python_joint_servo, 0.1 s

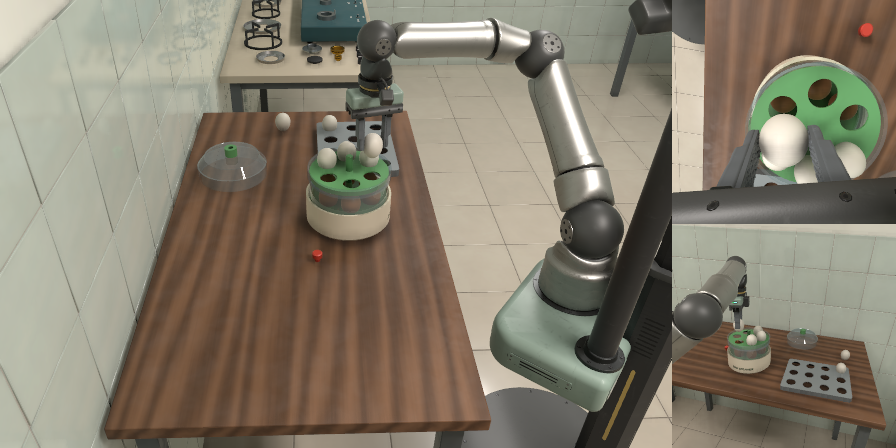R joints 43 50 100 93 -49 95 -89, 499 109 220, 0 0 -100, 58 81 0, 43. Torso joints 405. Base. Camera -156 1086 872, 49 -64 -60, -79 -61 0
arm.servo_j([0.756, 0.866, 1.739, 1.627, -0.854, 1.663, -1.552])
arm.gripper.move(0.043)
torso.move(0.405)
base.move(0.000, 0.000, 0.000)

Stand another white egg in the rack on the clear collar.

arm.servo_j([0.763, 0.876, 1.729, 1.658, -0.863, 1.636, -1.543])
arm.gripper.move(0.041)
